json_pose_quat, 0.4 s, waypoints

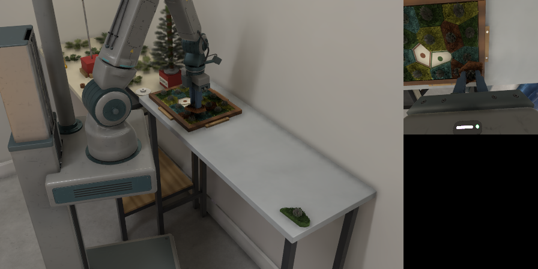R 358 228 862, 0 0 -100, 38 -93 0, 21. Camera 96 -1091 1621, 17 81 -55, 98 -21 -1
{"arm": {"position": [0.358, 0.228, 0.862], "rotation": [0.002, 0.981, 0.192, 0.001], "gripper": 0.021}}

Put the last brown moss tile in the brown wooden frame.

{"arm": {"position": [0.349, 0.328, 0.862], "rotation": [0.003, 0.875, 0.484, 0.001], "gripper": 0.018}}
